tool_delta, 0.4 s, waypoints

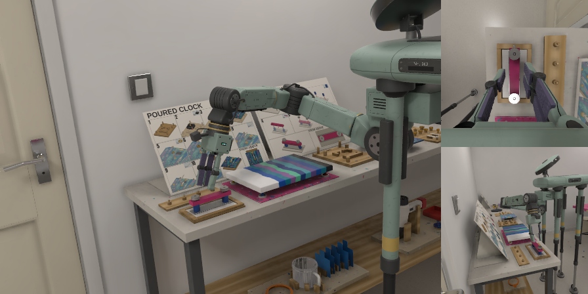R -78 448 1260, -29 94 -18, -53 0 85, 36. Base. Camera 539, -2 26 96, 100 9 0

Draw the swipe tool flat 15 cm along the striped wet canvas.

R485499541499500500500
